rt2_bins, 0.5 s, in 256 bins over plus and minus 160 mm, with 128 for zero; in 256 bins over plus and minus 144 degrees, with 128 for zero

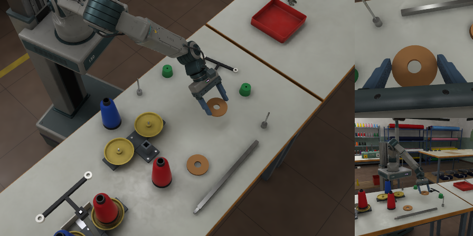R 692 -26 87, 66 -21 -72, -31 -95 -1, 79. Base. Camera 911 -770 1264, -23 46 -86, 89 46 0

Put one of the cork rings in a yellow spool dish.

0 55 69 127 128 128 120 96 128 128 128
